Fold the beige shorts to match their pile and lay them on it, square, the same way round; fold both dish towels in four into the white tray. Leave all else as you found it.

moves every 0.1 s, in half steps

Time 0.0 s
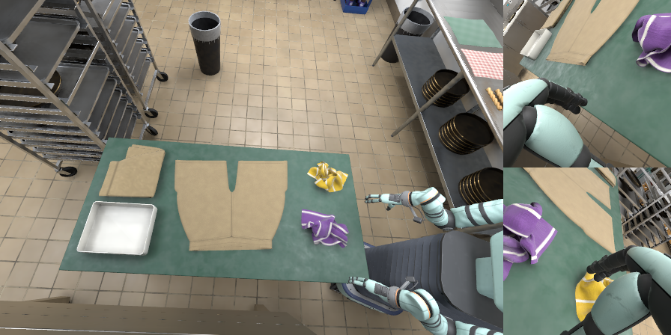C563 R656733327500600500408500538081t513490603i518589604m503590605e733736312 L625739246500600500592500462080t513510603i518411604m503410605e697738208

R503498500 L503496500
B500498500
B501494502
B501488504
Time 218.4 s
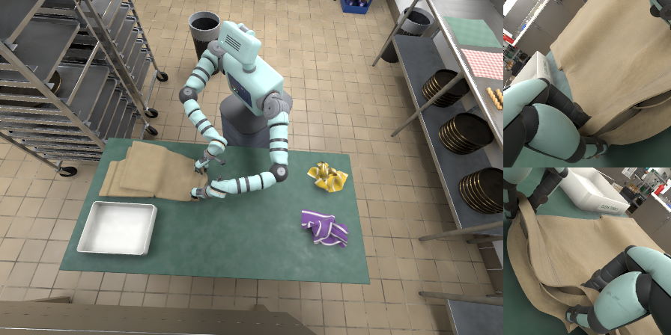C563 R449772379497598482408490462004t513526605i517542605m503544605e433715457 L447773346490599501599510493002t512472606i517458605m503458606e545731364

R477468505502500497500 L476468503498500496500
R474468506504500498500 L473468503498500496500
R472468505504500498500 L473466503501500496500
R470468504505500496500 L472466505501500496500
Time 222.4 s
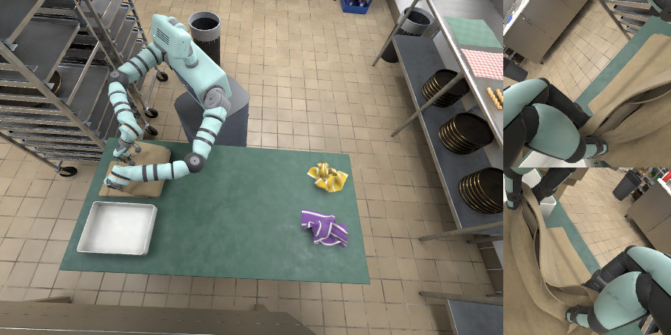C563 R359754383504599490408500462004t512526605i517542605m503544605e352704466 L358754349500600500600500494002t512473606i517458605m503458606e450720368

hold
hold
hold
hold
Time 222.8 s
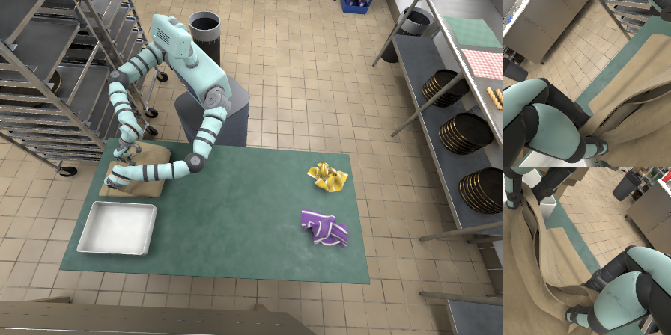C563 R360753383504599490408500462004t512526605i517542605m503544605e352704466 L358753349500600500600500494002t512473606i517458605m503458606e450720367

R492504504501502498500 L492502504
R486510502503502500500 L486510502500500497500
R482516502504502498500 L482516502
R476518503504504498500 L478518504500500497500
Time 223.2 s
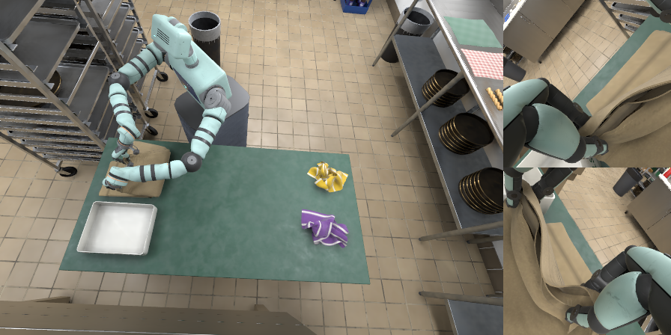C563 R356757382506600493407502463004t512526605i517542605m503544605e352706466 L355757349502600500600498494002t512473606i517458605m503458606e447720369

R475520504506506499500 L476520503499500494500
R475522504507504497500 L474522501
R475522504505504496500 L474520501500500497500
R476520503504504498500 L476518503498500496500
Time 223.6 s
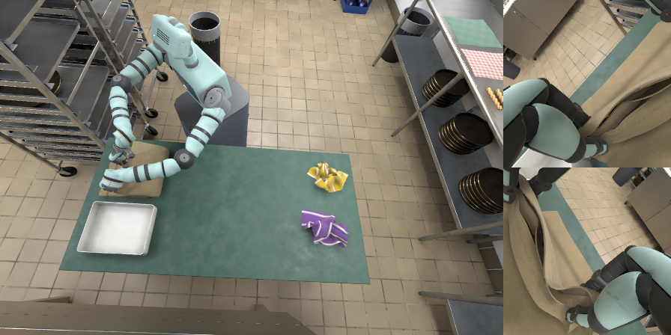C563 R351762382507600497406506467004t512526605i517542605m503544606e353709466 L349762349505600500600495493002t512473606i517458605m503458606e439721373

R480516503504504498500 L480514503498500496500
R485512504503504500500 L485512504
R492504504
hold
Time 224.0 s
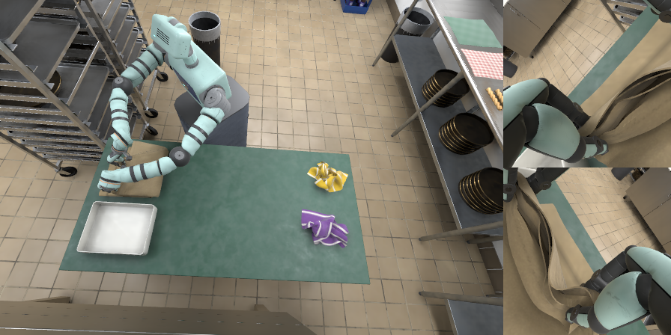C563 R348765382508600498405507469004t512526605i517542605m503544606e355711465 L346765349507600499600493494002t512473606i517458605m503458606e433721376

hold
L500496503
hold
R499498504
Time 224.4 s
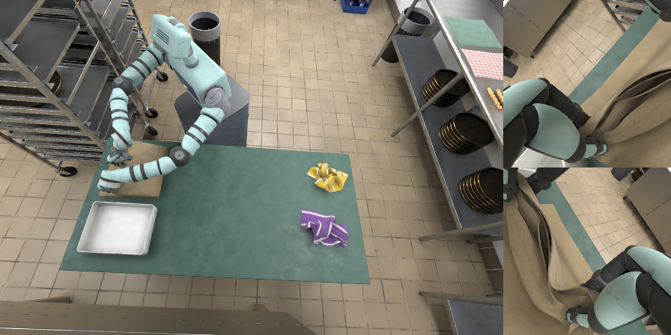C563 R348765382508600498405507469004t512526605i517542605m503544606e355711465 L346765349507600499600493494002t512473606i517458605m503458606e433721376

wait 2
Ri499486493 L502496504t503475491
Rt501509498i500499500m500506501 Lt501489497i501500500m500494501
Rt500483502i502527503m500523503 Lt500516501i502473503m500470503
Rt501467500i501542500m500540501 Lt501536498i501456499m500455500
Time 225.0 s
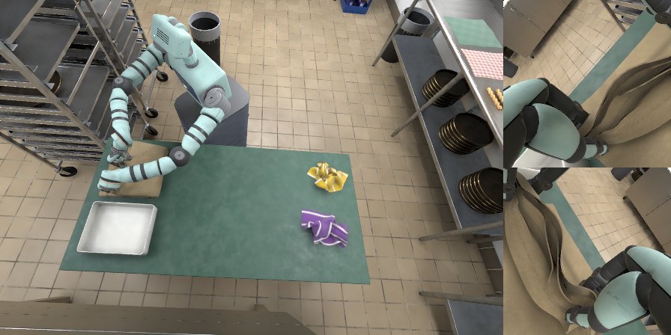C563 R348765382508600498405507469011t512526605i518547607m503551607e355711465 L346765349507600499600493494008t512473606i518453607m502451607e433722376

Rt501463498i500541498m500535499 Lt501540497i500457498m501461499
Ri499528495 Lt501529496m501478497
Rt500488497i499512497m500512497 Lt500512497m501490497
Lt500503499
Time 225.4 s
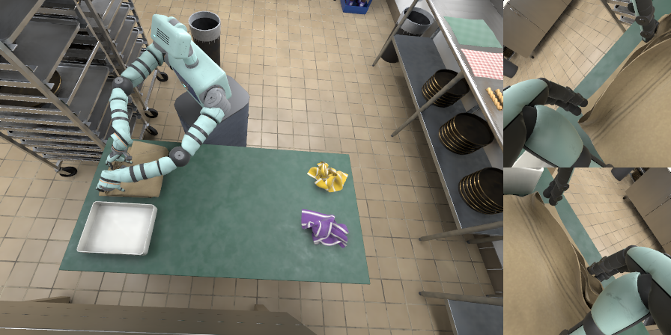C563 R348765382508600498405507469081t513490604i518588605m503587606e355711465 L346765349507600499600493494080t513511603i518411604m503412606e433721376

hold
Lm500499500
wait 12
R502494504499500504500 L504494505500500503500
R503494502498500506500 L504494505501500506500
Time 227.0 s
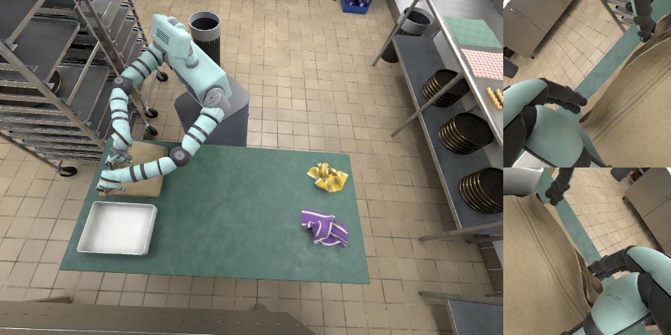C563 R348765382506600498405505469081t513489603i518589604m503589605e355711465 L346765349506600499600494493080t513511603i518411604m503410605e434722375

R503494502498500506500 L505494503500500507500
R502494501497502508500 L505494503501500508500
R502494501497502508500 L504494505501500508500
R502494504497500508500 L504494505500500510500
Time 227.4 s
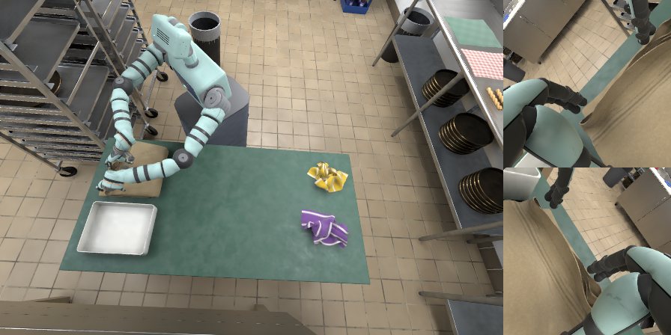C563 R348764382501600497405500470081t513489603i518589604m503589605e355711464 L346764349500600500600500493080t513511603i518411604m503410605e437723374

R502494504499500509500 L505494503500500510500
R502494501497502510500 L505492503500500510500
R502494501497502510500 L504492505500500510500
R503494502496500509500 L504492505500500510500
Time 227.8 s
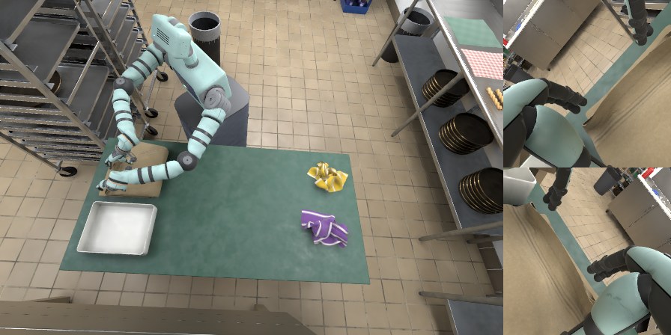C563 R348764381494600495405493470081t513489603i518589604m503589605e356711464 L347764349493600500600507493080t513511603i518411604m503410605e441726372

R503494502496500509500 L504494505500500510500
R502494501497502510500 L502494504502500511500
R503494502497502510500 L503494502502502511500
R503494502497500508500 L505496503501500508500
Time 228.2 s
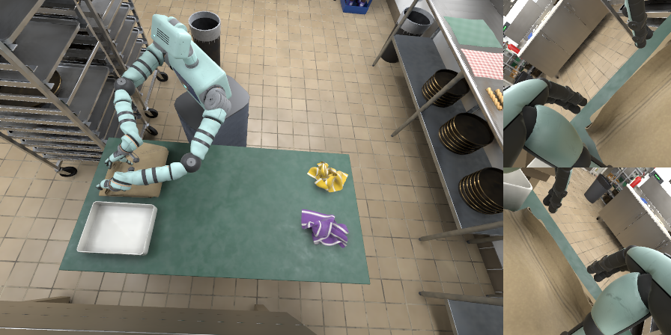C563 R348763381487599493405485471081t513489603i518589604m503589605e357711463 L347763350485599501599515493080t513511603i518411604m503410605e445728371

R503494502497500508500 L504494505500500507500
R500494503497502508500 L502494504500500507500
R500494503498502506500 L502494504500500507500
R502496504498500506500 L502494504500500507500
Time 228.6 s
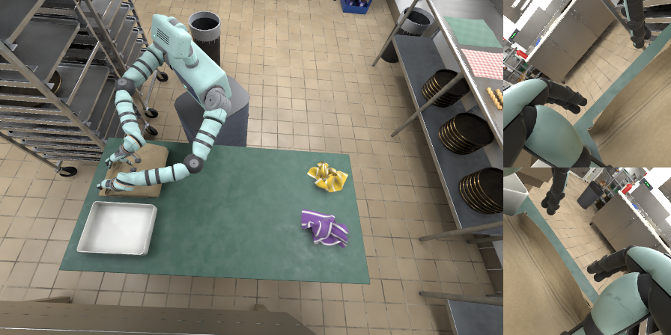C563 R348763381481598491406479472081t513489603i518589604m503589605e358711463 L347763350479598501598521493080t513511603i518411604m503410605e448730371

R502496504498500506500 L502496504501500506500
R500496503 L502496504
hold
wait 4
R501496506 L501494506
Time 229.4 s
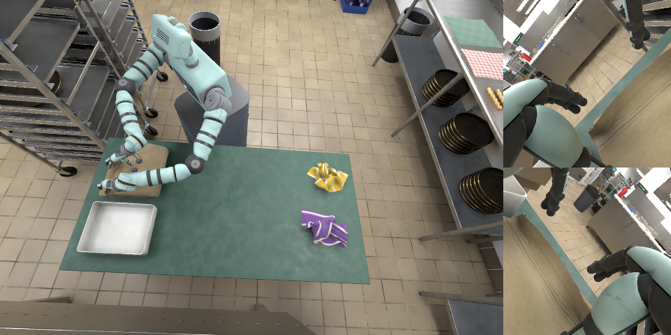C563 R348763380478597490407476473081t513489603i518589604m503589605e359711462 L347762350476597502597524493080t513511603i518411604m503410605e449731371

hold
hold
hold
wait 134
R499482519501496498500 L513484502
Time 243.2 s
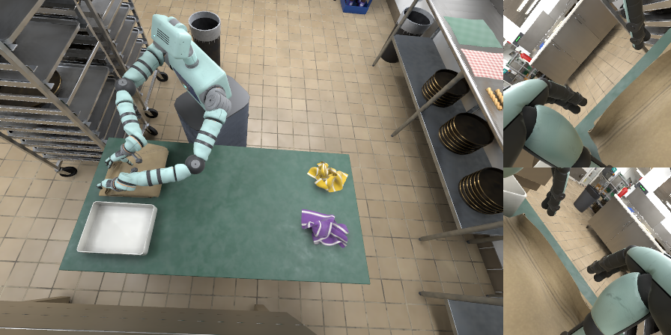C563 R348762381478597490407477472081t513489603i518589604m503589605e359711463 L348762350476597502597524493080t513511603i518411604m503410605e449731371

R497470535502490497500 L523472502500500497500
R496462544504486498500e451470531 L530464502499500494500
R496460547504486498500e453466535 L535458503499500494500
R500458549505484496500 L542458503499500494500
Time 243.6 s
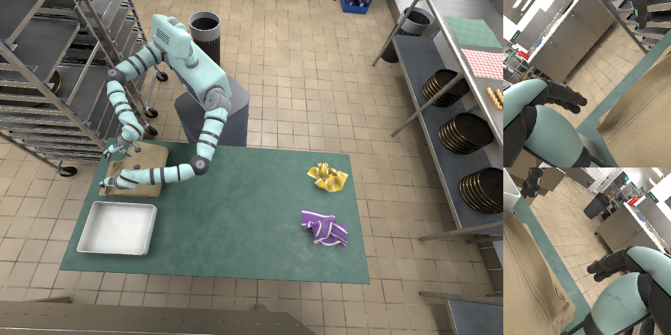C563 R348755390481598490410479462081t513489603i518589604m503589605e348704470 L355754350480598501598520493080t513511603i518411604m503410605e454727368

R503458551506482495500 L547460504499500494500
R510462551507480493500 L551464504500502493500
R516464550507478493500 L557468506500506490500
R518466550509474491500 L560470509500508490500
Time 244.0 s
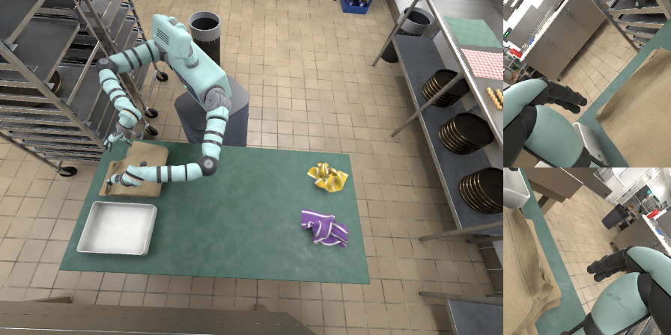C563 R350747400487599493416485447081t513489603i518589604m503589605e338698479 L367747350485599501598515491080t513511603i518411604m503410605e464722365

R523466551510472490500 L563470511500508490500
R524466552511472491500 L567470513498508489500
R526466550511472491500 L568472514498510489500
R530470548511472491500 L572476517498510489500
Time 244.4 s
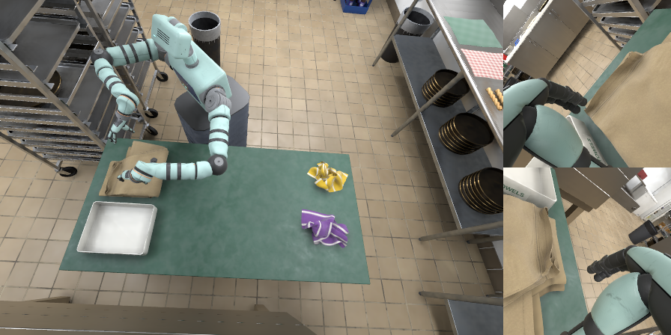C563 R356740411494600498429495430081t513489603i518589604m503589605e332694489 L382742353493600500598507484080t513511603i518411604m503410605e475716364

R532472545511472491500 L573478518499510487500
R534476542510474490500 L570480518501510488500
R535478537509474491500 L569482520500510490500
R536482533509476491500 L568486522500508490500
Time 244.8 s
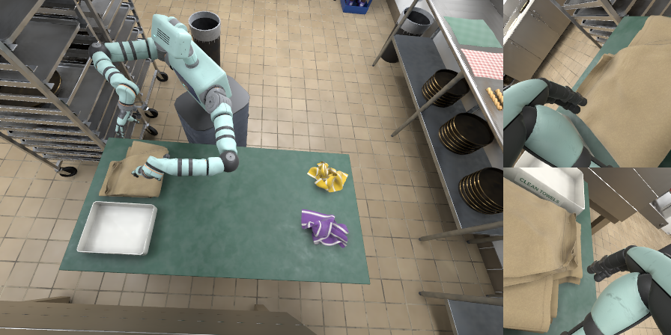C563 R363736420500600505445504417081t513489603i518589604m503589605e329691495 L398738357500600499597499477080t513511603i518411604m503410605e488709365

R536486528510478493500 L564488521500508490500
R537490524507478493500 L559490520499508492500
R537492521507480493500 L555492519499506492500
R533494519506484495500 L548496519500506493500
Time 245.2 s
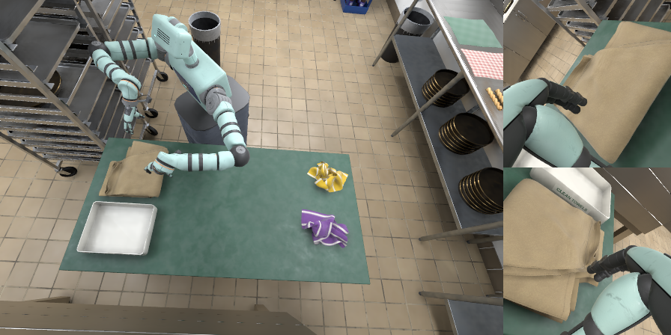C563 R370735424504599510457511410081t513489603i518589604m503589605e329691497 L409737360506600497596494473080t513511603i518411604m503410605e499703368

R528494515503488495500 L540496516501504496500
R516496509502492497500 L525496510501502496500
hold
hold
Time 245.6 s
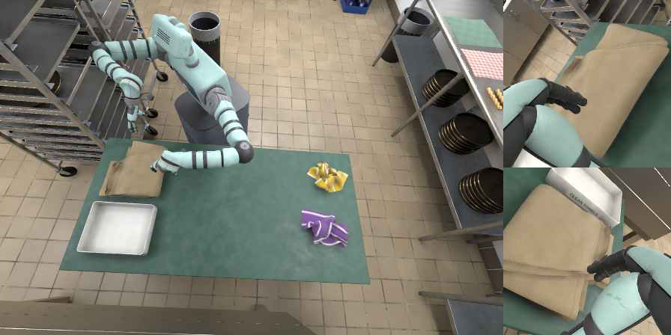C563 R374734426505599513463514408081t513489603i518589604m503589605e329690496 L415737362509600498595491471080t513511603i518411604m503410605e503699370

hold
hold
hold
hold
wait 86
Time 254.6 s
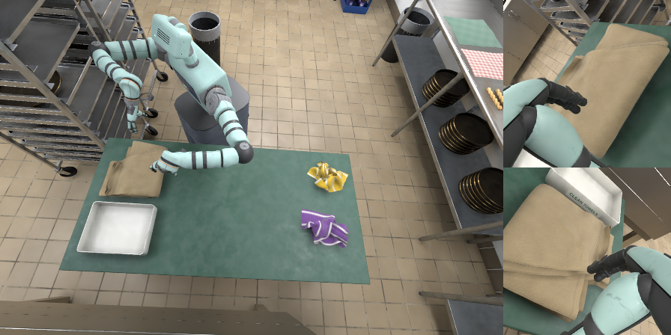C563 R374734426505599513463514408081t513489603i518589604m503589605e329690496 L415737362509600498595491471080t513511603i518411604m503410605e503699370

R493500485499498502500
R484502467499496504500
R477504457498496506500
R473508451497494508500
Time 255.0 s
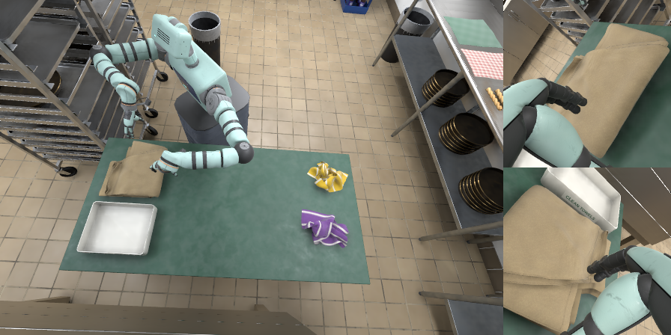C563 R370735418501599512465512407081t513489603i518589604m503589605e330693493 L415737362509600498595491471080t513511603i518411604m503410605e503699370

R471512447497492508500
R470514442494492508500e512542469
R468520438493492510500
R465526438495492511500
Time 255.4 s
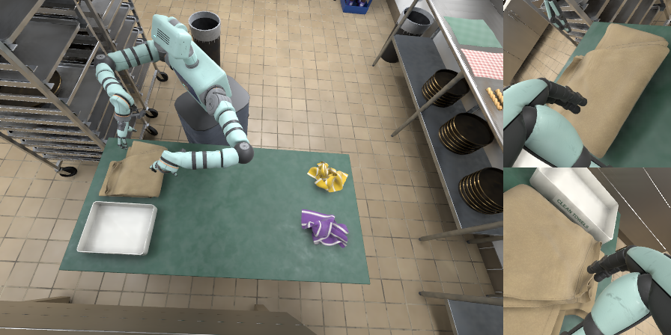C563 R363740404494599510471508405081t513489603i518589604m503589605e333700487 L415737362509600498595491471080t513511603i518411604m503410605e503699370

R465528438495490511500
R465532438495490511500
R466536441495490511500
R466536444493490510500
